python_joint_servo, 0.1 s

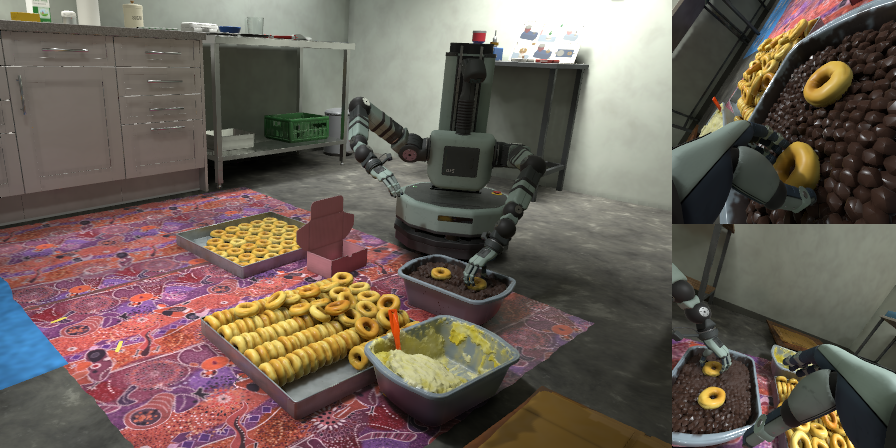R joints 154 47 2 107 -17 -19 -40, 528 -226 364, 8 52 -85, 88 36 31, 81, tips 13 -10 103, 18 87 105, 3 90 105, -11 90 102. L joints 97 10 33 59 3 -18 -62, 638 72 114, 0 0 -100, -66 75 0, 57, tips 13 -4 104, 17 -73 105, 3 -75 105, -10 -69 102. Torso joints 20. Base. Camera 2334 -89 834, -93 -18 -31, -20 98 4
right.servo_j([2.680, 0.823, 0.039, 1.873, -0.293, -0.338, -0.693])
right.gripper.move(0.081)
right.move_thumb(0.013, -0.010, 0.103)
right.move_index(0.018, 0.087, 0.105)
right.move_middle(0.003, 0.090, 0.105)
right.move_ring(-0.011, 0.090, 0.102)
left.servo_j([1.694, 0.175, 0.584, 1.031, 0.051, -0.320, -1.076])
left.gripper.move(0.057)
left.move_thumb(0.013, -0.004, 0.104)
left.move_index(0.017, -0.073, 0.105)
left.move_middle(0.003, -0.075, 0.105)
left.move_ring(-0.010, -0.069, 0.102)
torso.move(0.020)
base.move(0.000, 0.000, 0.000)

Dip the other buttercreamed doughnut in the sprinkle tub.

right.move_thumb(0.013, -0.010, 0.104)
right.move_index(0.018, 0.088, 0.105)
right.move_ring(-0.010, 0.090, 0.102)
left.servo_j([1.691, 0.186, 0.567, 1.026, 0.009, -0.367, -1.126])
left.gripper.move(0.055)
left.move_thumb(0.013, -0.005, 0.104)
left.move_index(0.017, -0.072, 0.105)
left.move_middle(0.003, -0.074, 0.105)
left.move_ring(-0.010, -0.068, 0.102)
